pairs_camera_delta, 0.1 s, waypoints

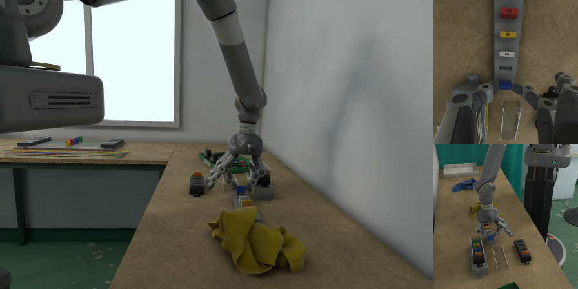R 82 131 920, -9 98 17, -99 -8 -8, 24, tips 0 -25 176, 30 105 171, 0 22 177, -30 105 171. Base. Camera 338, 3 -99 -17

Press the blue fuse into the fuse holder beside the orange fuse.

position x=-10 y=-56 z=+0 rotation rx=-0.6 ry=+8.8 rz=+2.0 grip=-15 thumb thumb_x=+0 thumb_y=+6 thumb_z=-2 index index_x=+0 index_y=-6 index_z=+4 middle middle_x=+0 middle_y=-10 middle_z=-4 ring ring_x=+0 ring_y=-6 ring_z=+4 | base forward=+0 left=+0 turn_left=+0.0
